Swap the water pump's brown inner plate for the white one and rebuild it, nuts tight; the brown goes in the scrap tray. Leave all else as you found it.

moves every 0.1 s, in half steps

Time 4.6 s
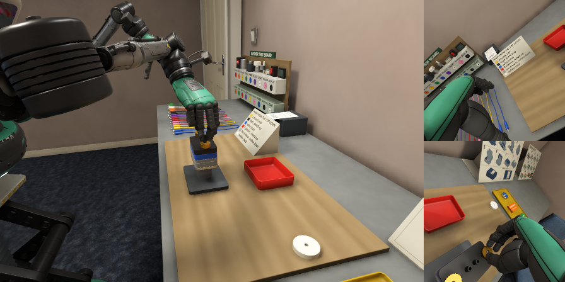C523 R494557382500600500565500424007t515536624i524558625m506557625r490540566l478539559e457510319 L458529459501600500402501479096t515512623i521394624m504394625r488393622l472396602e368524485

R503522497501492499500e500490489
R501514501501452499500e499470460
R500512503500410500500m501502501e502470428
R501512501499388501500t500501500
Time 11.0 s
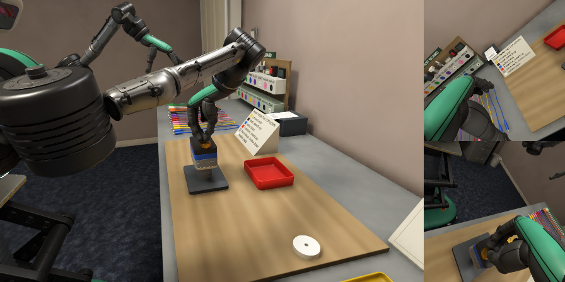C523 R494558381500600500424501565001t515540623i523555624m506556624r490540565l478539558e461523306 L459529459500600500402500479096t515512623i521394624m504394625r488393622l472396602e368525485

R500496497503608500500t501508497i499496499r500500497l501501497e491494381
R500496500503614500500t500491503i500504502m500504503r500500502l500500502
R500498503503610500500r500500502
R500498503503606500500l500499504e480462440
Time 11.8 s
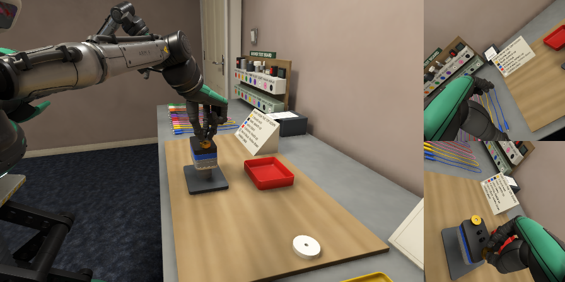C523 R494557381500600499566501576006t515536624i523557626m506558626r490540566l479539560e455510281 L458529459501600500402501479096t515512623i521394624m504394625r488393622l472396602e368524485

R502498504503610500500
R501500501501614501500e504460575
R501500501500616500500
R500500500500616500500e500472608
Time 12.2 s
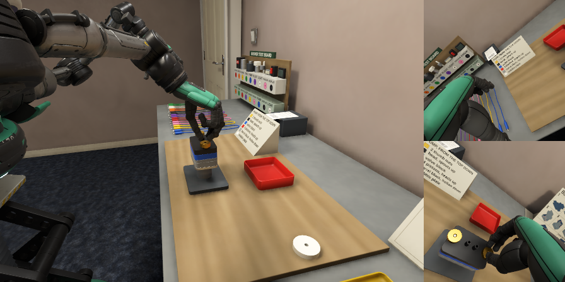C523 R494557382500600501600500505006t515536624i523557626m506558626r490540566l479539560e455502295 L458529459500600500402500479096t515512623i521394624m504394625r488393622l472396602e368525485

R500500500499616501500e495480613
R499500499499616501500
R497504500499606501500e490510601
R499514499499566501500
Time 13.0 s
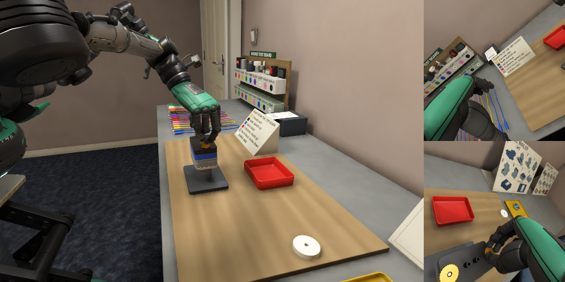C523 R495559381501600500586499449006t517535624i523557626m506555624r490540566l479539560e455500311 L458529459501600500402501479096t515512623i521394624m504394625r488393622l472396602e368525485

R500510500499382501500t498501500m500504502
R500510500499382501500
R499510499497382500500t498501500m501505503e497530401
R500510497499384499500e493532414
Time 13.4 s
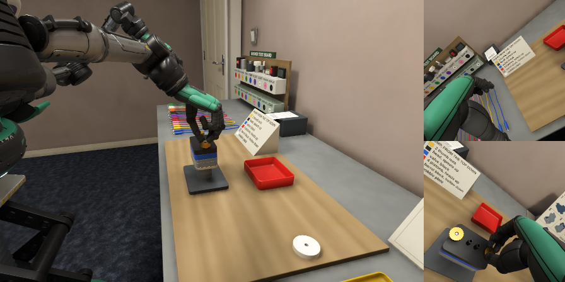C523 R494559382500600500598500519006t516535625i523557626m506555624r490540566l479539560e455504290 L458529459501600500402501479096t515512623i521394624m504394625r488393622l472396602e368525485

R500510497500388500500m501506503
R501510499500394500500t497501500
R503510497500400500500
R503510497500400500500m500507503
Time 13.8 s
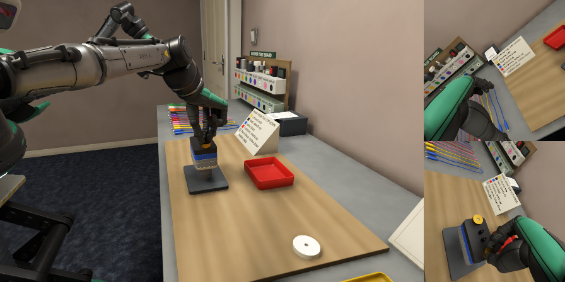C523 R494559382500600500549500587006t516536625i523557626m506556624r490540566l479539560e455512281 L458529459501600500402501479096t515512623i521394624m504394625r488393622l472396602e368525485

R503512497499400501500e518568522
R503512500499396501500e520562546
R503512500499390501500t498499499m501507503e521544572
R501512499501384501500i501500500m501508504e520526596
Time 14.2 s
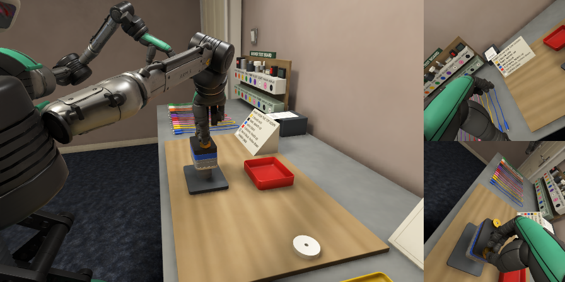C523 R494559381501600499478501598005t515537624i523558626m506556624r490540566l479539560e459522289 L458528459501600500402501479096t515512623i521394624m504394625r488393622l472396602e368524485

R500512500500382503500e512510616
R497506500500398503500e502492612
R497496500499440501500i500500499m501509504
R497488500m501510505
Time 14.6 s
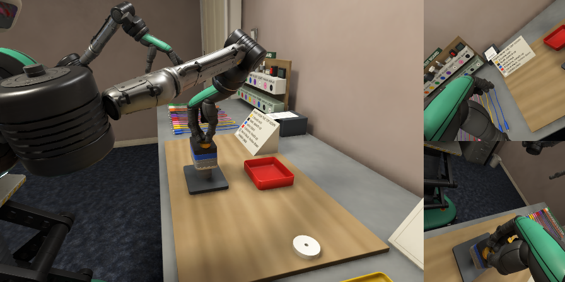C523 R494558381500600500423500563007t513536624i524557625m507558625r490540566l479539560e460522309 L459529459501600500402501479096t515512623i521394624m504394625r488393622l472396602e368524485

R497490497500496500500t501500501m500508504
Rt502500501m500499500
Rm499494497
Ri500500501m500493497
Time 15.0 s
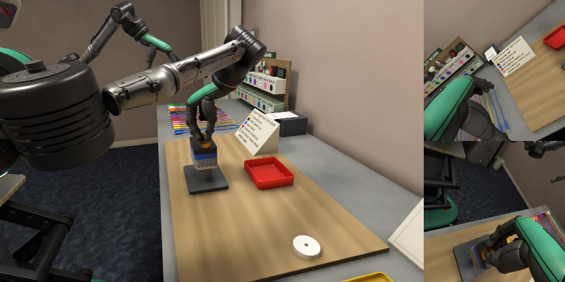C523 R494557381500600500422500562010t515535625i524558625m507562627r490540566l479539560e460521309 L458529459501600500402501479096t515512623i521394624m504394625r488393622l472396602e368524485

R500500503500518500500
R501500501500560500500m500498499
R504498498501596499500e495500388
R503496497503614500500
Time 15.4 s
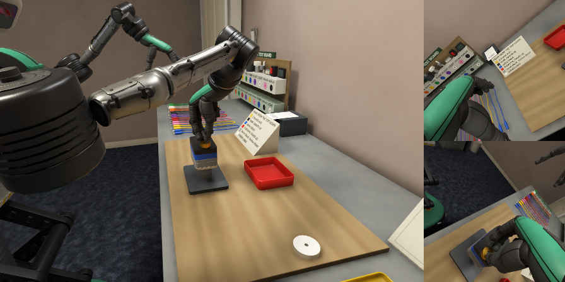C523 R494557381500600499450501586007t515535625i524558626m507558625r490540566l479539560e460522297 L458529459501600500402500479096t515512623i521394624m504394625r488393622l472396602e368524485

R500496500503614500500e480474402
R499496504503608500500
R499498504504602498500
R500498503504600498500e481444474
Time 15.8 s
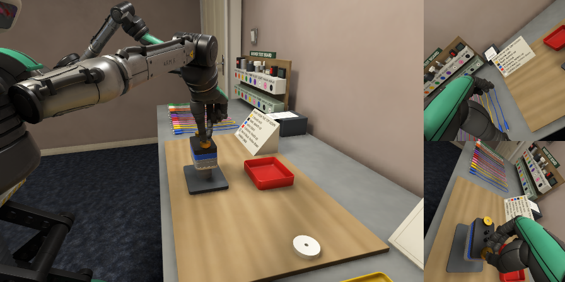C523 R494557382500600499526501597007t515535625i524558626m506558625r490540566l479539560e456515282 L458529459501600500402501479096t515512623i521394624m504394625r488393622l472396602e368524485

R500498500503602500500
R499498501501604501500
R500500503501608501500
R500500503500612500500e502456568
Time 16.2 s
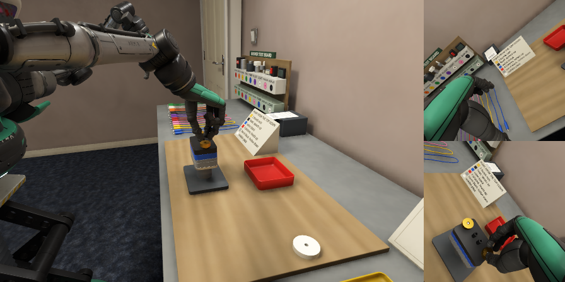C523 R494557382499600500584501554007t515535625i524558626m506558625r490540566l479539560e454504285 L458529459501600500402501479096t515512623i521394624m504394625r488393622l472396602e368524485

R501500501500614500500
R500498500500616500500e500468599
R500500500500616500500
R500500500499618501500
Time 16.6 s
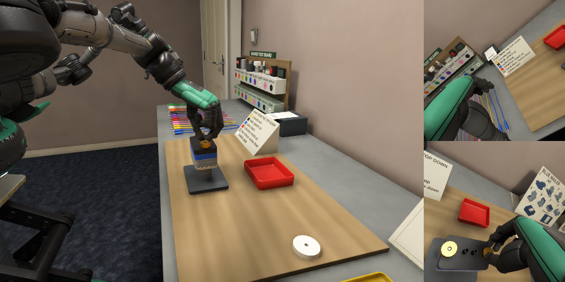C523 R495557382500600501599500485007t515535625i524558626m506558625r490540566l479539560e455498303 L458529459500600500402500479096t515512623i521394624m504394625r488393622l472396602e368524485

R499500499499616501500e493510612
R497508497499588501500
R499520499499542501500
R500520497499482501500
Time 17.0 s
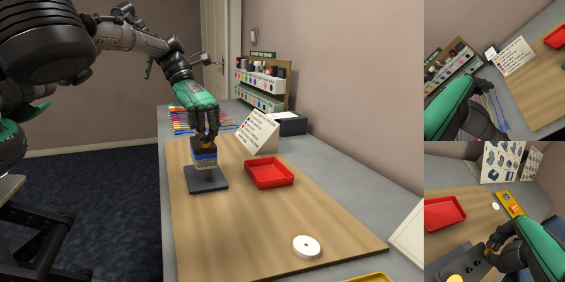C523 R495558381501600500566500425007t515535625i524558626m506558625r490540566l479539560e454501319 L458529459501600500402500479096t515512623i521394624m504394625r488393622l472396602e368525485

R499512499499428501500
R500510500499394501500e509492409
R500510500499384501500m500502502e504496394
R499510499499382501500t498500500m500503502e500506392
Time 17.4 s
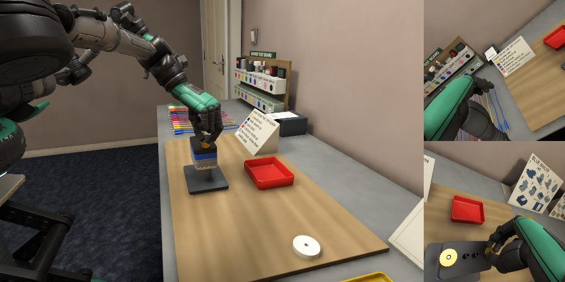C523 R495559382500600500597500478006t516535625i524558626m506556624r490540566l479539560e455499303 L458529459501600500402501479096t515512623i521394624m504394625r488393622l472396602e368524485

R499510499497382500500m500504502e498522397
R499510499499384499500t498501499e497534407
R500510497500388500500m500505503e499540425
R501510496500394500500
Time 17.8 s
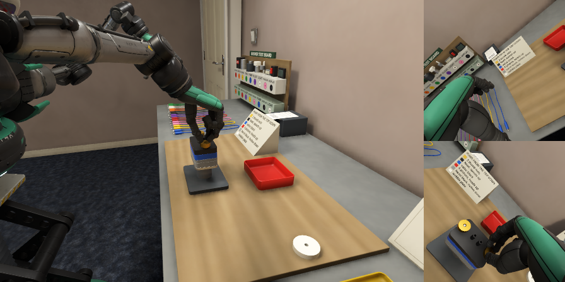C523 R494559382500600500583500556006t516535624i524558626m506556624r490540566l479539560e454504285 L458528459501600500402501479096t515512623i521394624m504394625r488393622l472396602e368524485

R503510497500398500500t498501500m501505503
R503510497500400500500t497501500m501506503
R503510497500400500500e516568507
R503510497500400500500m501507504e521566530
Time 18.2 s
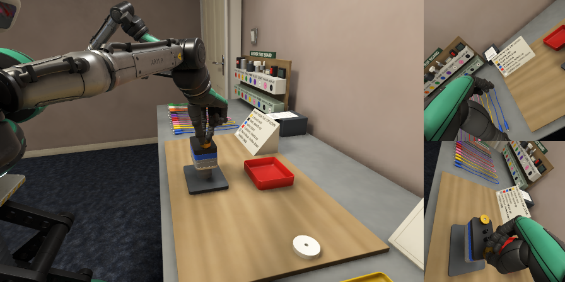C523 R493559382500600499526500597006t515536624i524558626m506556624r490540566l479539560e456515281 L458528459501600500402501479096t515512623i521394624m504394625r488393622l472396602e368524485

R504510498499394501500m501508504
R503510500499386501500
R500512500500382500500m500509504
R497510500501384501500i499499499m500510504
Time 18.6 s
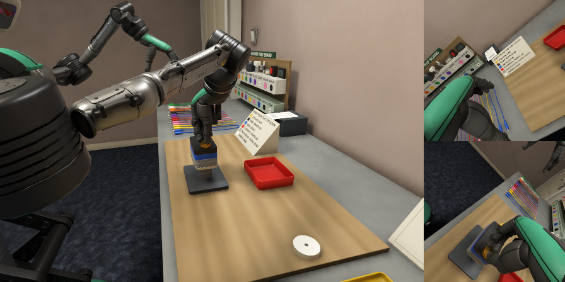C523 R494558381501600500450501587005t513537624i524558626m506555624r490540566l479539560e460523297 L458529459501600500402501479096t515512623i521394624m504394625r488393622l472396602e368524485

R497502500500416503500m500510505e502492598
R497490500500460503500t501499500m501511505
R500488500500520500500m501511505
R500492500500576500500t502500500
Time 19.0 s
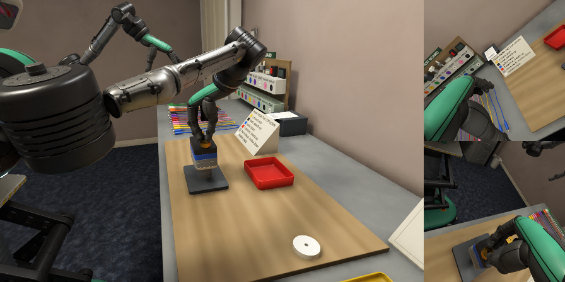C523 R494557382500600500427500568010t514536624i523557625m507565629r490540566l479539560e460522306 L459529460501600500402500479096t515512623i521394624m504394625r488393622l472396602e368525485

R500496497500606500500m500496498e494496387
R499496499503614500500m499493496
R500496503504612498500m499493497e477470407
R499496504504606498500
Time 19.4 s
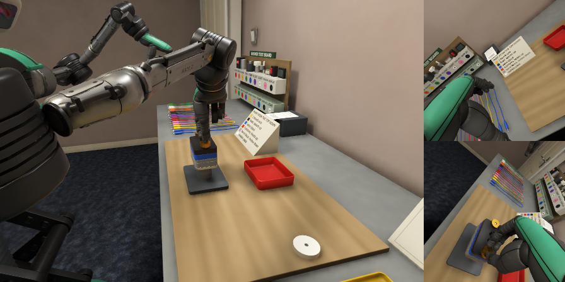C523 R494557381500600499497501600007t515536624i523557625m506560626r490540566l479539560e458519285 L458529459501600500402501479096t515512623i521394624m504394625r488393622l472396602e368525485

R499496504503602500500
R499498501503600500500
R500498503503602500500e489444506
R500500503503606500500
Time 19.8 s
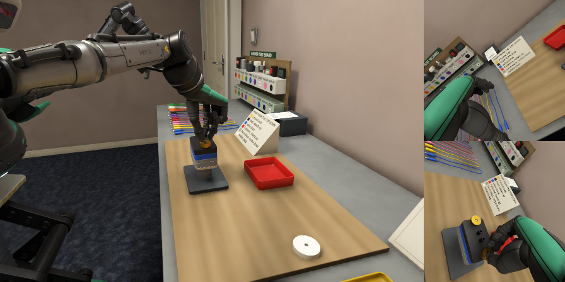C523 R494557382500600500564501577007t515536624i523557625m506558626r490540566l479539560e455509281 L458529459501600500402501479096t515512623i521394624m504394625r488393622l472396602e368524485

R500498503503608500500
R501500501500612500500e504460575
R501500501500616500500
R500500500500616500500e502476603
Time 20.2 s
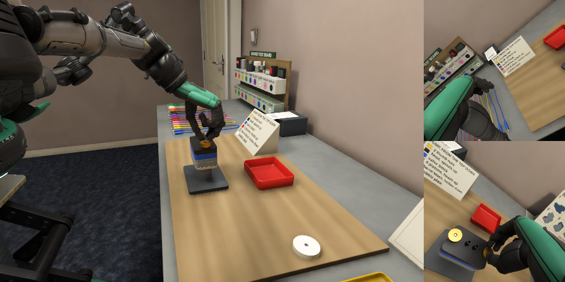C523 R494557382500600500598500518007t515536624i523557625m506558626r490540566l479539560e455501295 L458529459501600500402501479096t515512623i521394624m504394625r488393622l472396602e368525485

R500498500499616501500e492474613
R499498499500618503500
R497502500499610501500
R499516499499570501500
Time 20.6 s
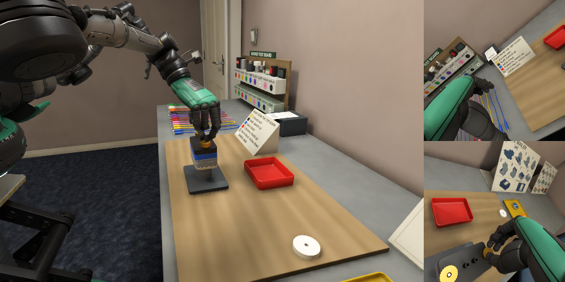C523 R495557381501600501579500439007t515536624i523557625m506558626r490540566l479539560e454500316 L458529459501600500402501479096t515512623i521394624m504394625r488393622l472396602e368524485

R500522497499520501500e501512520
R500516497499458501500e503492465
R499512499499412501500e506486423
R499512499499388501500m501501501e511502398
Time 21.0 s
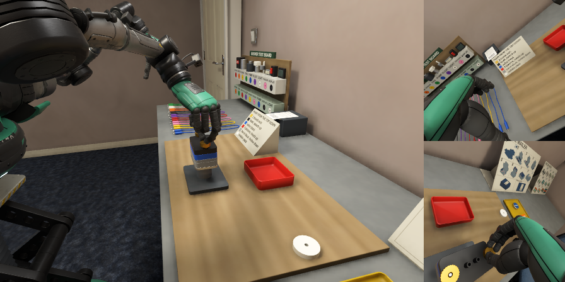C523 R495559382501600500585500447006t516536624i523557625m506557625r490540566l479539560e454499312 L458528459501600500402501479096t515512623i521394624m504394625r488393622l472396602e368524485

R499512499499382501500t499499501e508514389
R500512497497382500500t498499501e502522392
R501512499497382500500e498532400
R500512497497384500500m500502501e497538412
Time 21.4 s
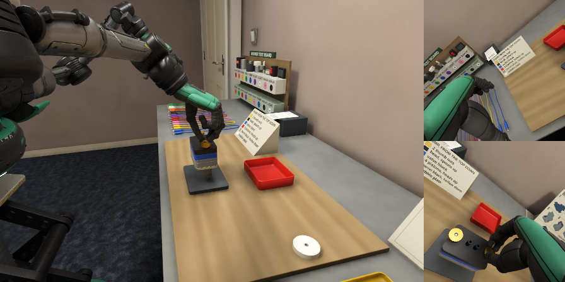C523 R494558382500600500596500527006t517536625i523557625m507557625r490540566l479539560e455502291 L458529459501600500402501479096t515512623i521394624m504394625r488393622l472396602e368524485

R500512497500388500500t497499500e496542431
R501512496500394500500
R504512496500398500500t496498500
R504512496500400500500m500502501
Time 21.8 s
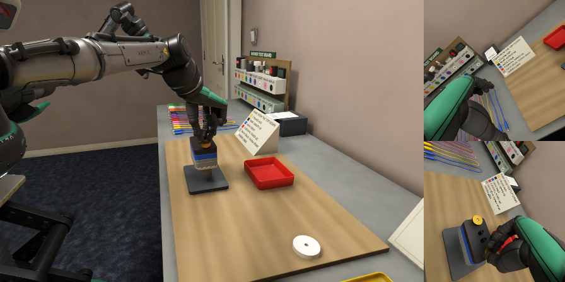C523 R493558382500600499550501586006t516536624i523557625m506557625r490540566l479539560e455511281 L458529459501600500402501479096t515512623i521394624m504394625r488393622l472396602e368525485

R506512497500400500500e517570516
R504514496500396500500
R504514496501390501500t496499500
R503514497501384501500m500502501
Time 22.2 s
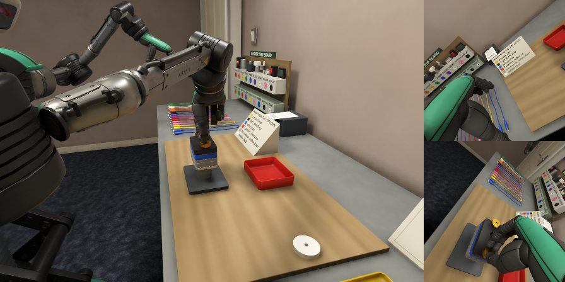C523 R494558381501600499479501598007t514535624i523557625m506557625r490540566l479539560e459522289 L458529459501600500402501479096t515512623i521394624m504394625r488393622l472396602e368525485

R501512499499382501500e512510616
R499508499499396501500t500499500m500504502e504488616
R499496499499438501500
R499488499500476500500t501500500i501501501m500505503
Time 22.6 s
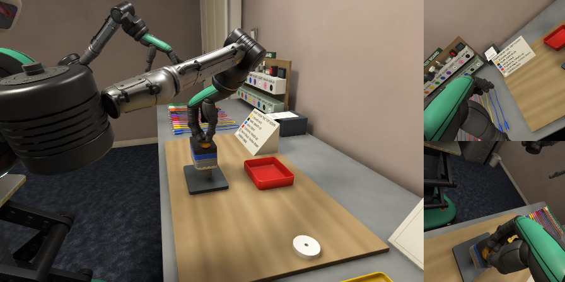C523 R494558381500600499423500564007t513535624i523557625m506557624r490540566l479539560e460522309 L458529459501600500402501479096t515512623i521394624m504394625r488393622l472396602e368525485

R499488499
Rt501501500m500499500
Rt501501500
Rm500497499
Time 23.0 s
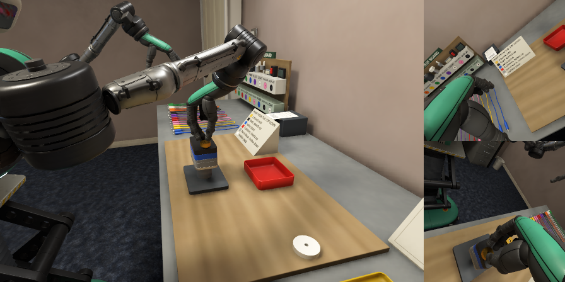C523 R494557381500600500422500562009t514535624i524558626m506559626r490540566l479539560e460521309 L458529459501600500402501479096t515512623i521394624m504394625r488393622l472396602e368525485

R500500500501514501500
R501500499500556500500m500499499
R501498499500594500500e497498393
R501498499503612500500
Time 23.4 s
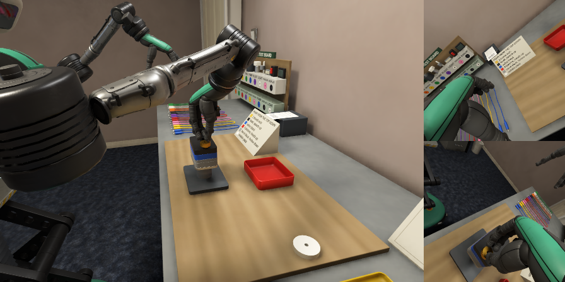C523 R494557381500600499440501580007t515536624i524558626m506558625r490540566l479539560e460521298 L459529459501600500402500479096t515512623i521394624m504394625r488393622l472396602e368525485

R499498501503614500500
R499498504503610500500e476462423
R499496504503604500500
R499496501503600500500
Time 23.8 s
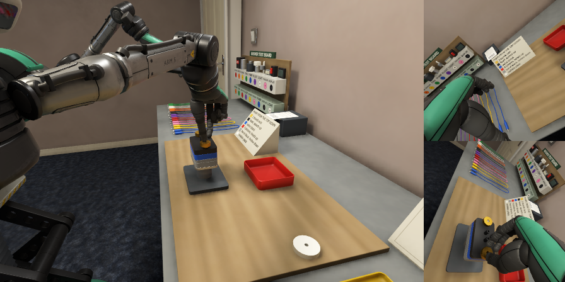C523 R494557382500600499524501597007t515536624i524558626m506558625r490540566l479539560e456514282 L458529459501600500402501479096t515512623i521394624m504394625r488393622l472396602e368525485

R500498500503600500500
R501500501501604499500e491446519
R500500503501608499500
R500498503501610499500e499450565
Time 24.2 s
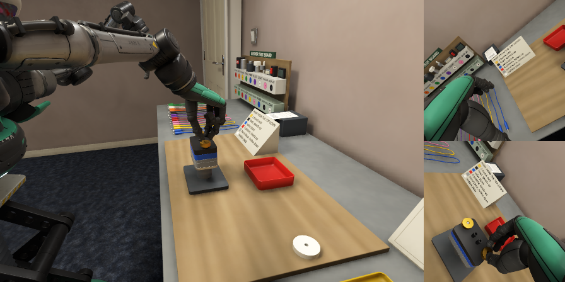C523 R494557382500600500583500555007t515536624i524558626m506558625r490540566l479539560e454504285 L458529459501600500402501479096t515512623i521394624m504394625r488393622l472396602e368524485

R501500501501614501500
R501500501501616501500e502470600
R500500500499616501500
R499500499499616501500e496494615
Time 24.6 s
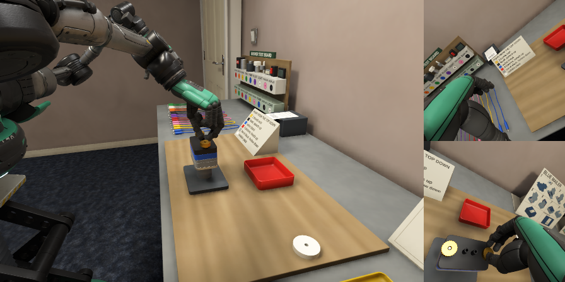C523 R495557382500600501597500477007t515536624i524558626m506558625r490540566l479539560e454498303 L458529459501600500402501479096t515512623i521394624m504394625r488393622l472396602e368525485

R499502499499618501500
R499508499499592501500
R497520497499548501500
R500520497499490501500e503504491
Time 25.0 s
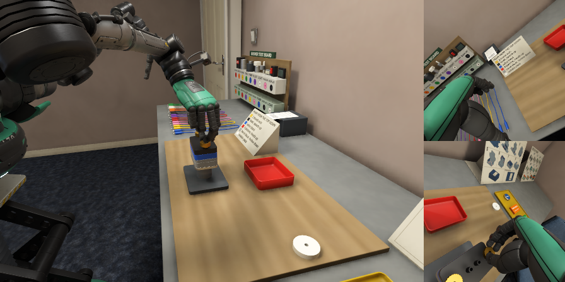C523 R495558382501600500567500425007t515536624i524558626m506558625r490540566l479539560e454501319 L458529459501600500402501479096t515512623i521394624m504394625r488393622l472396602e368525485

R499512499499432501500e504486443
R499510499499396501500t500501500e507488411
R500510500499384501500m501503502e504494394
R500510500499382501500e501506394
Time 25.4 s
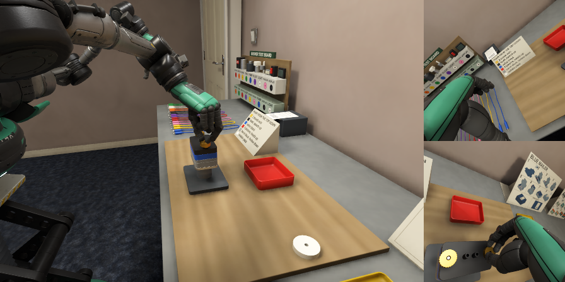C523 R495559382500600500594500466007t516536624i524558626m506556624r490540566l479539560e454498304 L458529459501600500402501479096t515512623i521394624m504394625r488393622l472396602e368524485

R499510499497382500500e500524392
R500510497499384499500t498501500m500504503e499536405
R501510499499390499500e499544422
R501510499497394500500m500505503e500544442
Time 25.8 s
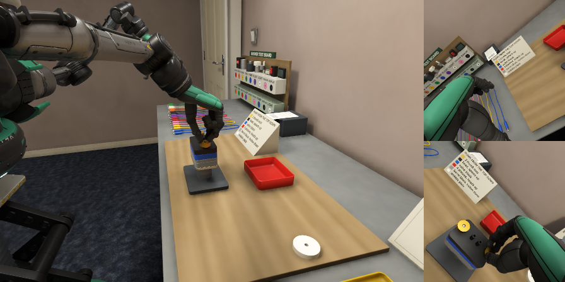C523 R494559382500600500584500554007t516535625i524558626m506556624r490540566l479539560e454503285 L458529459501600500402501479096t515512623i521394624m504394625r488393622l472396602e368525485

R503510497499398501500e503548462
R503510497500400500500t497501499m501506503
R504510498500398500500m501507503e519582504
R504510498500396500500e525590532
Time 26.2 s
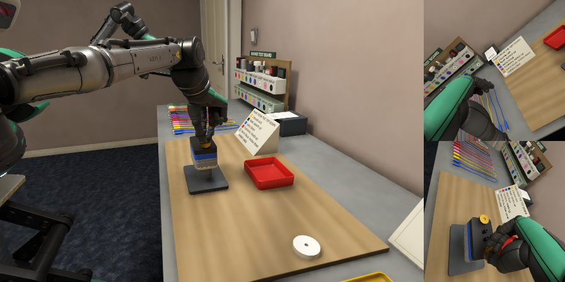C523 R494558382501600499528501596006t515536624i524558626m506555624r490540566l479539560e456515281 L458529459501600500402501479096t515512623i521394624m504394625r488393622l472396602e368524485

R501510499500390503500m500508504
R501510499500386503500m500509504
R500510500500382503500i499499499
R497510500500382503500m501510504
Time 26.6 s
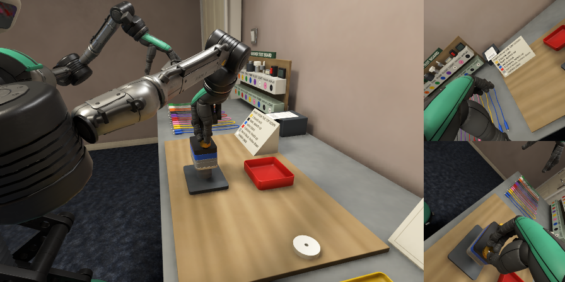C523 R494558381501600500451501587005t513537624i524559626m506555624r490540566l479539560e460525297 L458529459501600500402501479096t515512623i521394624m504394625r488393622l472396602e368525485

R497502500500414503500t500499500e499490598
R497490500m501511505
R497486500500522500500t501500500m501511505
R497490500501574499500t502500500
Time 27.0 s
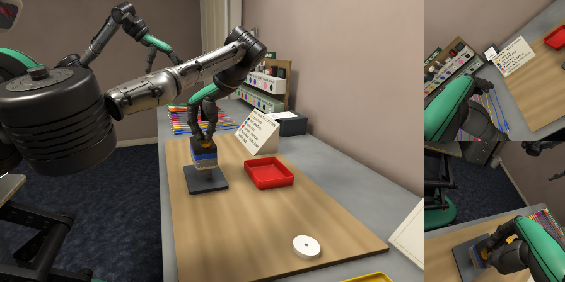C523 R494557382500600499427500569011t513536624i523558625m507565628r490540566l479539560e460523307 L459529460501600500402500479096t515512623i521394624m504394625r488393622l472396602e368524485

R501496499501606499500m500496498e494500384
R501498499503616500500m499492497
R501496501503614500500e480472410
R499496504503608500500
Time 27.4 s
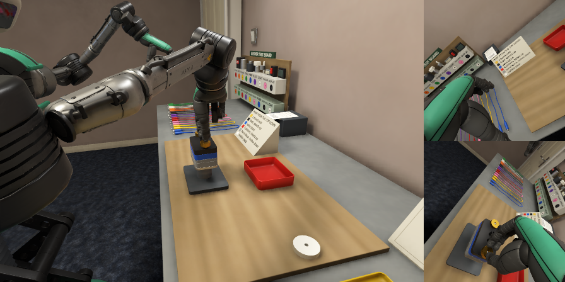C523 R494557381500600499487501599008t515536624i523558625m506560626r490540566l479539560e458521286 L458529459501600500402501479096t515512623i521394624m504394625r488393622l472396602e368525485

R499498504503604500500
R499498501504602498500m500499499
R499498501503602500500e492450506
R500498503503606500500t500500501
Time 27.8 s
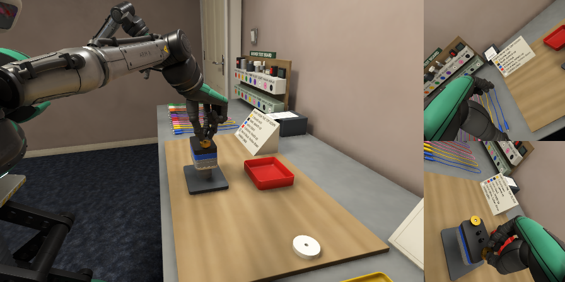C523 R494557382500600499565501576007t515536624i523558625m506558625r490540566l479539560e455512281 L458529459501600500402501479096t515512623i521394624m504394625r488393622l472396602e368525485

R501498501503610500500
R501500501500614500500e507460575
R501500501500616500500
R500498500500616500500e500470608
